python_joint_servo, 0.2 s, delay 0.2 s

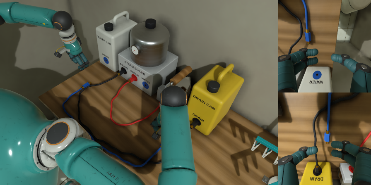R joints 130 136 -92 132 -79 88 128, 328 -455 73, 12 -3 -99, 23 97 -1, 29, tips 0 -24 130, 12 22 131, -12 23 130. L joints 128 54 -76 107 -81 88 154, 486 45 83, 11 -4 -99, 31 95 -1, 29, tips 0 24 130, 12 -22 131, -12 -22 131. Torso joints 338. Base. Camera -99 -527 762, 61 28 -74, 44 -90 3
right.servo_j([2.277, 2.366, -1.598, 2.304, -1.380, 1.543, 2.225])
right.gripper.move(0.029)
right.move_thumb(0.000, -0.024, 0.130)
right.move_index(0.012, 0.022, 0.131)
right.move_middle(-0.012, 0.023, 0.130)
left.servo_j([2.226, 0.945, -1.319, 1.871, -1.415, 1.542, 2.680])
left.gripper.move(0.029)
left.move_thumb(0.000, 0.024, 0.130)
left.move_index(0.012, -0.022, 0.131)
left.move_middle(-0.012, -0.022, 0.131)
torso.move(0.338)
base.move(0.000, 0.000, 0.000)

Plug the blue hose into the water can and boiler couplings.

right.servo_j([2.262, 2.373, -1.600, 2.354, -1.393, 1.517, 2.331])
right.move_thumb(0.000, -0.023, 0.129)
right.move_index(0.012, 0.022, 0.130)
right.move_middle(-0.012, 0.022, 0.130)
left.servo_j([2.167, 0.750, -1.380, 1.708, -1.526, 1.470, 2.679])
left.move_thumb(0.000, 0.023, 0.130)
left.move_middle(-0.012, -0.023, 0.131)
